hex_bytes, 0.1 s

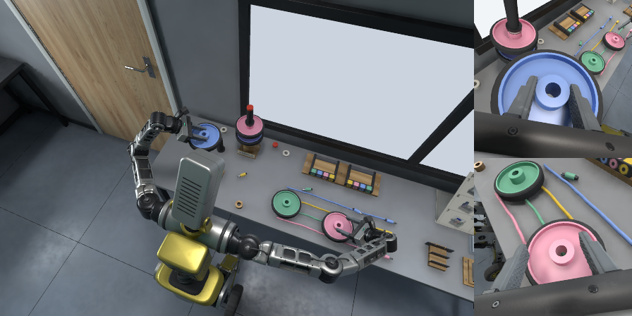R 458 1288 433, -55 61 57, 72 1 69, 69. L -170 1006 748, 78 62 13, 16 0 -99, 42. Base. Camera 1386, -2 85 53, 100 2 0

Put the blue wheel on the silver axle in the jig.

7DB8147F98008008005FA800800800800800800B45800800800
